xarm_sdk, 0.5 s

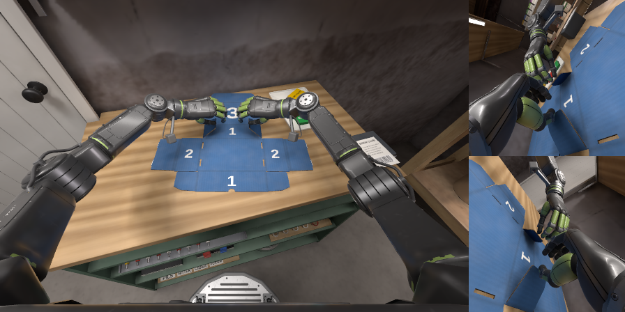R 647 -48 72, 41 39 -83, 3 90 44, 23, tips 15 32 121, 21 69 124, 4 72 124, -12 74 122, -28 76 109. L 647 63 71, 42 -39 -82, -4 90 -44, 21, tips 16 -33 121, 21 -68 124, 4 -71 124, -12 -73 122, -28 -76 110. Base. Head 0 52. Camera 100 1 560, 62 0 -79, 0 -100 0
right.set_servo_cartesian([647.0, -47.6, 71.6, 152.0, 20.8, 167.7])
right.set_gripper_position(203)
right.move_thumb(15.5, 32.4, 121.2)
right.move_index(21.0, 68.5, 124.4)
right.move_middle(4.2, 72.3, 124.2)
right.move_ring(-12.1, 73.6, 121.6)
right.move_little(-27.6, 75.6, 109.1)
left.set_servo_cartesian([646.7, 62.8, 71.2, -151.6, 21.5, -166.4])
left.set_gripper_position(187)
left.move_thumb(15.9, -33.1, 121.2)
left.move_index(20.7, -67.6, 124.2)
left.move_middle(4.3, -70.6, 124.2)
left.move_ring(-12.2, -73.4, 121.6)
left.move_little(-27.6, -75.7, 109.5)
base.move(0.0, 0.0, 0.0)
head.move(-0.1, 51.7)

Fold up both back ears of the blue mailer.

right.set_servo_cartesian([645.1, -51.8, 33.8, 150.0, 20.7, 167.2])
right.set_gripper_position(278)
right.move_thumb(14.8, 20.4, 125.1)
right.move_index(21.0, 70.6, 125.5)
right.move_middle(4.2, 70.3, 125.1)
right.move_ring(-12.1, 71.1, 121.6)
right.move_little(-27.6, 73.1, 109.1)
left.set_servo_cartesian([645.6, 67.2, 34.0, -149.8, 21.9, -166.0])
left.set_gripper_position(284)
left.move_thumb(14.7, -20.0, 125.1)
left.move_index(20.7, -70.6, 125.2)
left.move_middle(4.3, -70.7, 125.3)
left.move_ring(-12.2, -71.0, 121.6)
left.move_little(-27.6, -73.0, 109.5)
base.move(0.1, 0.0, 0.0)
head.move(0.0, 51.6)
